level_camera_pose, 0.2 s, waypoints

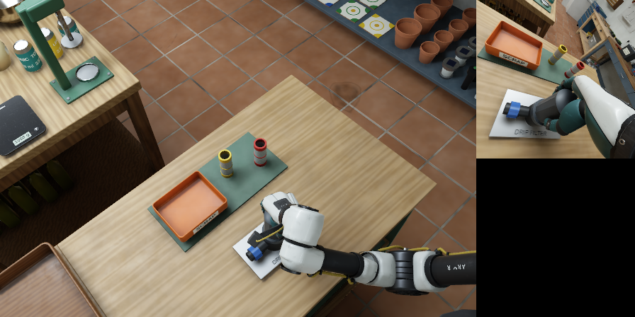R 38 1025 453, 0 100 -1, -37 1 93, 47, tips 15 16 125, 21 78 125, 4 78 125, -12 72 122, -28 73 109. Base. Camera 2012, -4 84 53, 100 5 0
R509756363500600499463501593047t500500500i500500500m500500500r500500500l500500500 B500500500

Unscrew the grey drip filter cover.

R510756363500600499425500566032t502532492i500481496m501488497
